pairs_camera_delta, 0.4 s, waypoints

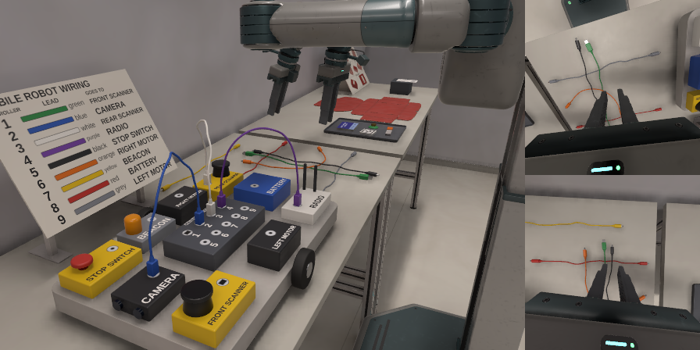R 40 -226 1491, -23 83 51, 55 -33 77, 25. L 193 -171 1296, -10 89 44, -54 32 -78, 25. Base. Camera 542, 0 -92 -39

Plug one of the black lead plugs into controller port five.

R: position x=-4 y=+91 z=+46 rotation rx=+15.1 ry=-13.7 rz=+21.5 | L: position x=+146 y=+70 z=+43 rotation rx=-7.0 ry=+0.8 rz=-12.6 | base forward=+0 left=+0 turn_left=+0.0
